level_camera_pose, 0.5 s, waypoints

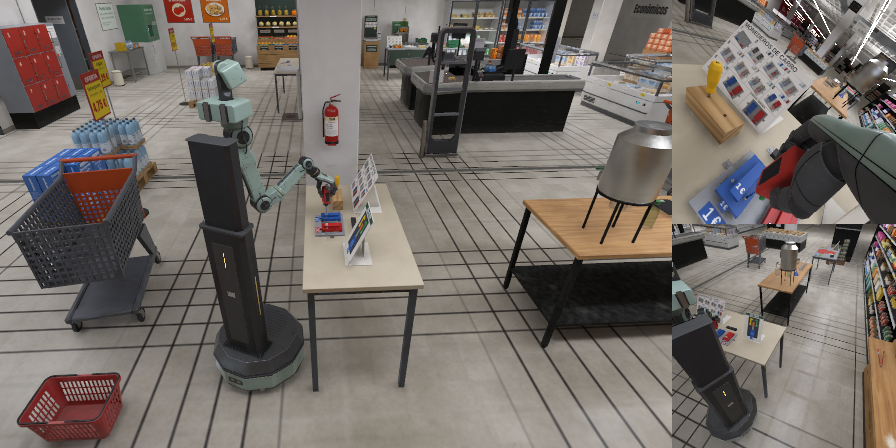R -65 1067 2104, 0 100 1, 95 0 30, 36, tips 16 27 148, 30 80 149, 8 83 149, -14 52 67. Base. Camera 2133, 0 52 85, 100 0 0
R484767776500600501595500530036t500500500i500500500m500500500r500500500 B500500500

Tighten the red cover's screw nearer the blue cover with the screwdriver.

R483766776500600501582499557020t513533491i498487496m499485495 B500500501
